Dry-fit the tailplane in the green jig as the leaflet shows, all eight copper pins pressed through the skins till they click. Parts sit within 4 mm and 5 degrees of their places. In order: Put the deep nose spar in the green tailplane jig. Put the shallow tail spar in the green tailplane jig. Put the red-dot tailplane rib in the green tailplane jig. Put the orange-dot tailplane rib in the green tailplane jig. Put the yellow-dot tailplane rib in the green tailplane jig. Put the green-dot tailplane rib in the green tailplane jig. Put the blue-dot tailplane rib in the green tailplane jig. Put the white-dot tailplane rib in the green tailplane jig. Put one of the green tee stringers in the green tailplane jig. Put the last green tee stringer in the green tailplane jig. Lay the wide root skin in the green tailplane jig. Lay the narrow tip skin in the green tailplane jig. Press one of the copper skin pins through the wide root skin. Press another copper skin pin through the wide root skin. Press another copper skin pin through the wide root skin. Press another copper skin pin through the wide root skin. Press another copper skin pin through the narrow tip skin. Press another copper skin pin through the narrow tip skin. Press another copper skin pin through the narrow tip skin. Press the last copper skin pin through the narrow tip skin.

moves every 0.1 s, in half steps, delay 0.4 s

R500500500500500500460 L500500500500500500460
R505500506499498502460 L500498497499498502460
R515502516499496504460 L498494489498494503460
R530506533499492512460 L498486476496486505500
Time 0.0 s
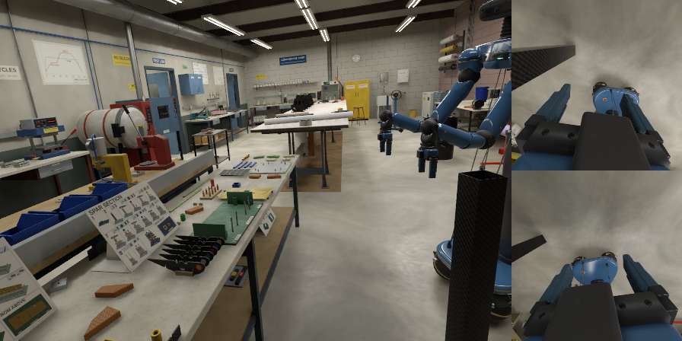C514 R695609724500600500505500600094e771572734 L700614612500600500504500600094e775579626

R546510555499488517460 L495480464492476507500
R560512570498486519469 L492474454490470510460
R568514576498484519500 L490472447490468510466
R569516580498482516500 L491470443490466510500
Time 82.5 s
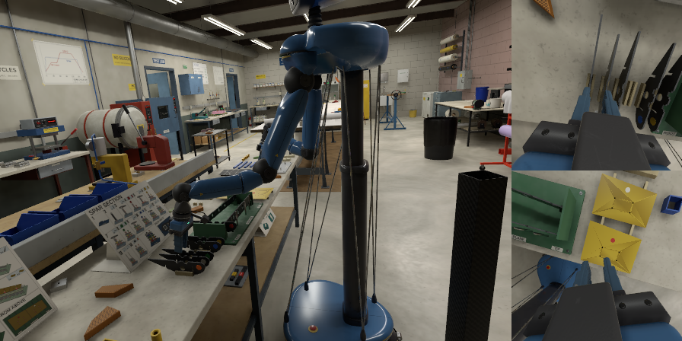C514 R495607709466594494483500599026e565581658 L414636513480598506527500596026e501571536

hold
L499512494
L500528490
L498544489
L497554490
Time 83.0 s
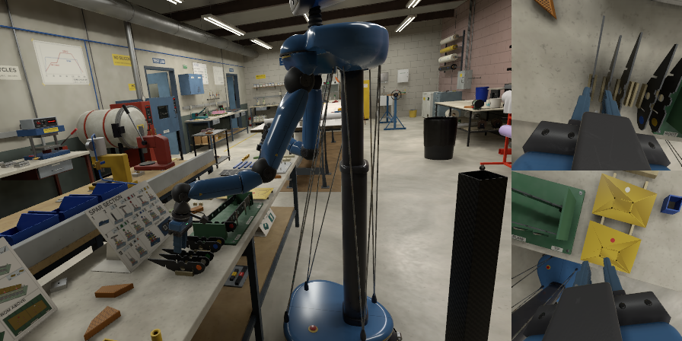C514 R495607709466594494483500599026e565581658 L414636513480598505527500596026e500571536

L498550493
L501538496
L501524498
L502514501
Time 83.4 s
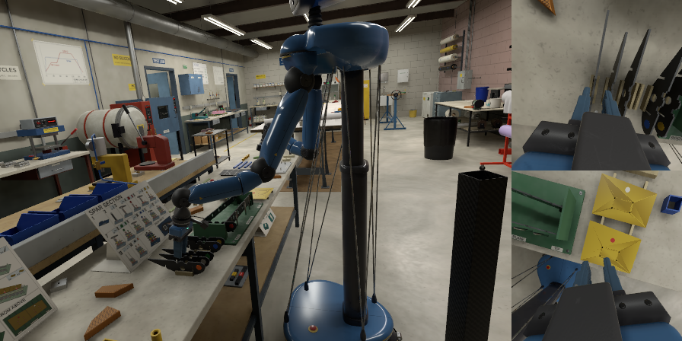C514 R495607709466594494483500599026e565581658 L413642511480598505527500596026e499570535

hold
hold
hold
hold
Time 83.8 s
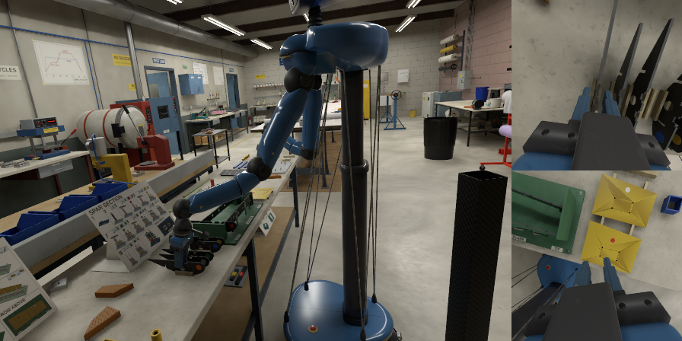C514 R495607709466594494483500599026e565581658 L413651510480598505527500596026e496568533

L500500500500500500474
hold
hold
hold
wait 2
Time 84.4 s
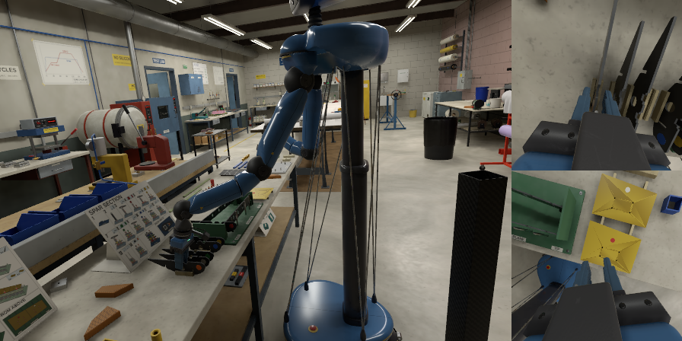C514 R495607709466594494483500599026e565581658 L413651510480598505527500596026e496568534

L500494500
L500486500
L500470500
L502450501
L502432504
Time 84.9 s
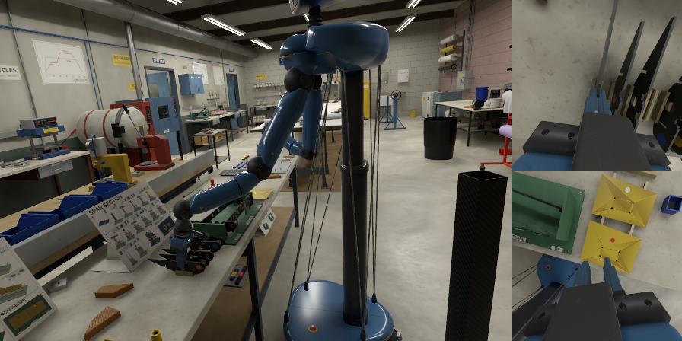C514 R495607709466594494483500599026e565581658 L413651510480598505527500596004e496568533

L504422511
L511428528
L517446553
L525466577
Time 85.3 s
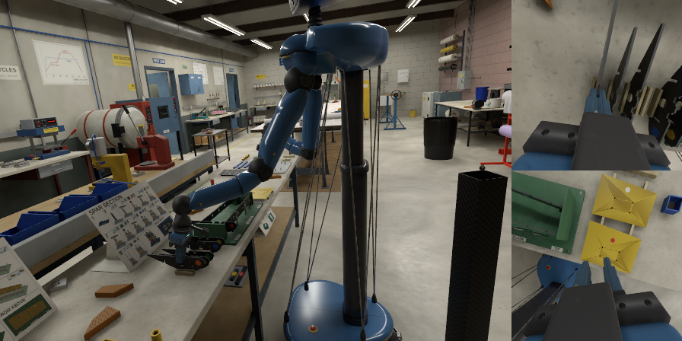C514 R495607709466594494483500599026e565581658 L413645510480598505527500596004e498569534

L530482593
L534490601
L535492602
L535492602
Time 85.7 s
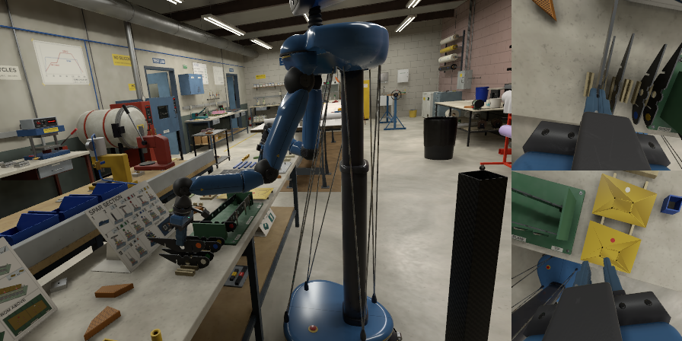C514 R495607709466594494483500599026e565581658 L415630517480598505527500596004e503573538

L535494602
L533496603
L533500603
L534504601
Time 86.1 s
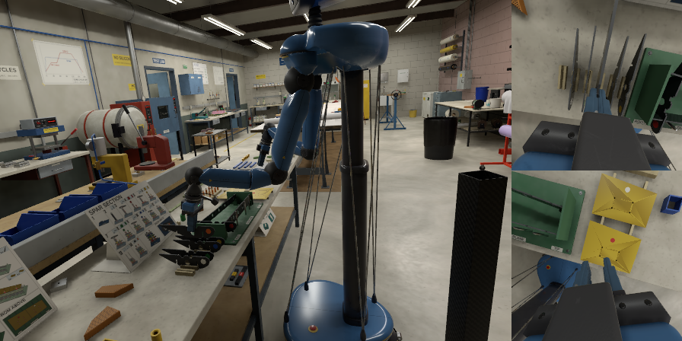C514 R495607709466594494483500599026e565581658 L422627538480598505527501596004e513577546

L535508602
L534508601
L534508601
L533506598
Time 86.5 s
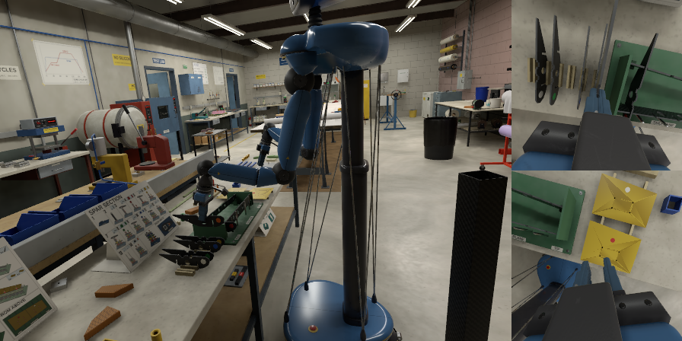C514 R495607709466594494483500599026e565581658 L430626561480598505527501596004e521579552

L530508593
L524506574
L515502549
L508502526
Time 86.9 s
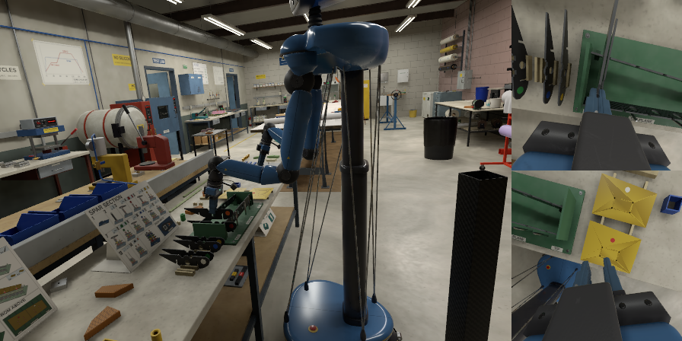C514 R495607709466594494483500599026e565581658 L438628583480598505527501596004e525580555

L504500508
hold
hold
L500500500
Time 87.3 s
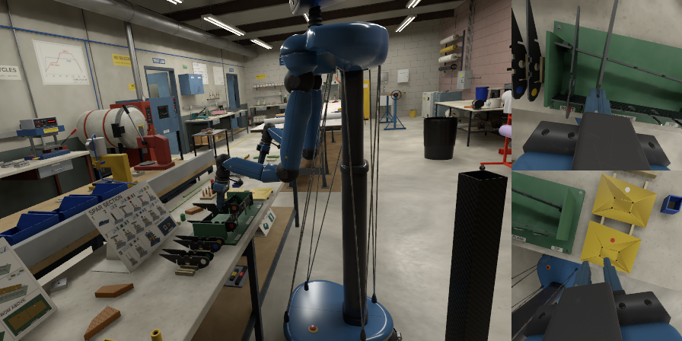C514 R495607709466594494483500599026e565581658 L443629599480598505527501596004e525580559

hold
hold
hold
L500502500
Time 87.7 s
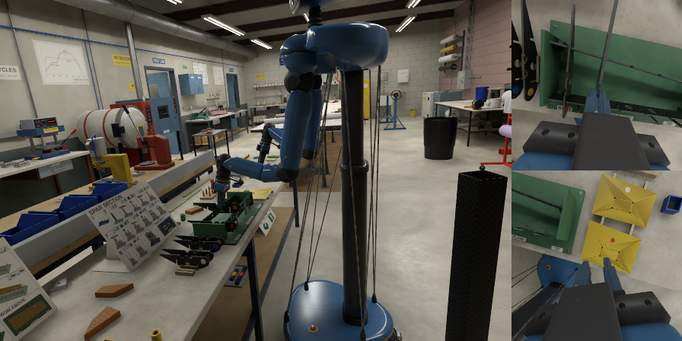C514 R495607709466594494483500599026e565581658 L443629600480598505527500596004e525580559

L500508500
L500518500
L500526500
L500532500
L500534500
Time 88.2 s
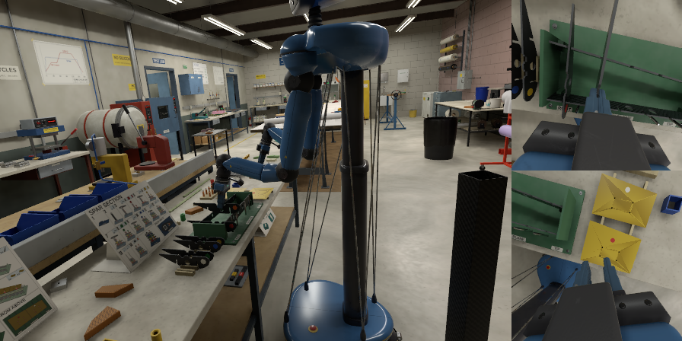C514 R495607709466594494483500599026e565581658 L443630601480598505527500596004e525580559

L500532500
L502526501
L500522500
L500520500
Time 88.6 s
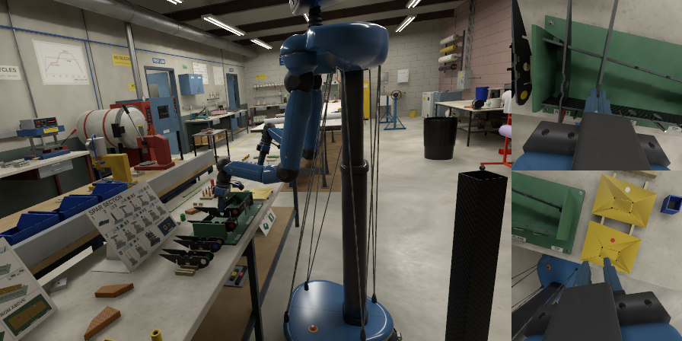C514 R495607709466594494483500599026e565581658 L443636601480598505527500596004e525580559

L500518500
L500518500
L500514500
L500508500
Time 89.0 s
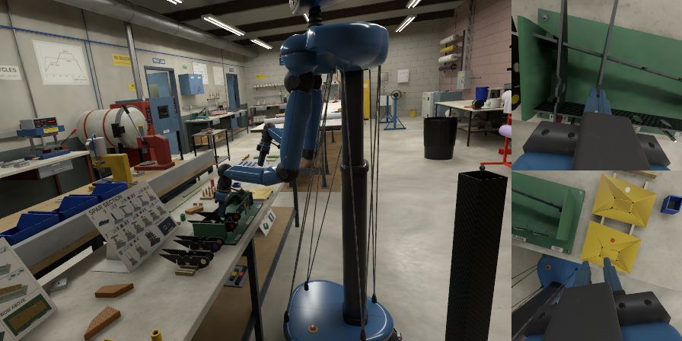C514 R495607709466594494483500599026e565581658 L443642601480598505527500596004e525580559

hold
L500504500
hold
hold
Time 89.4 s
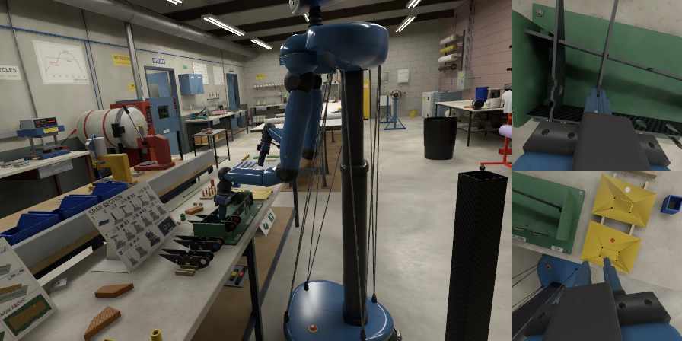C514 R495607709466594494483500599026e565581658 L443645601480598505527500596004e525579559

hold
L500500500
hold
hold
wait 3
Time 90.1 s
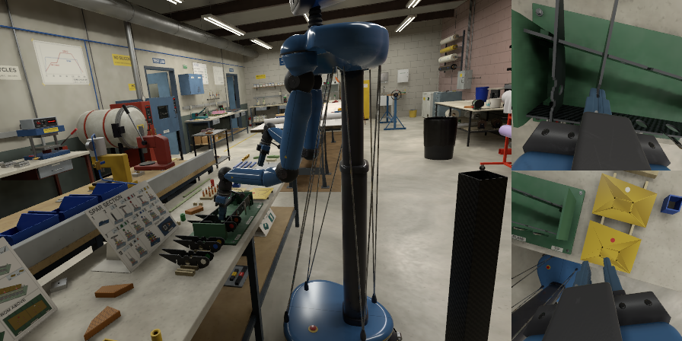C514 R495607709466594494483500599026e565581658 L443645601480598505527500596004e524579559

hold
hold
L500500500500500500522
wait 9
L500498500
